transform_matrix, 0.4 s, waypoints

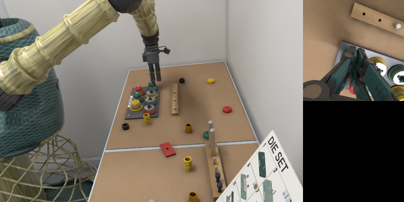R 640 100 73, -1 0 -100, -21 -98 0, 3. Base. Camera 447 -1187 676, 10 87 -49, 97 -19 -13
matrix: 0.977 -0.211 -0.005 0.640 -0.211 -0.977 0.000 0.100 -0.005 0.001 -1.000 0.073; gripper: 0.003
base: 0.000 0.000 0.000

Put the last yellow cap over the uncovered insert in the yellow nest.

matrix: 0.967 -0.253 -0.006 0.724 -0.253 -0.967 0.001 0.090 -0.006 0.000 -1.000 0.079; gripper: 0.041
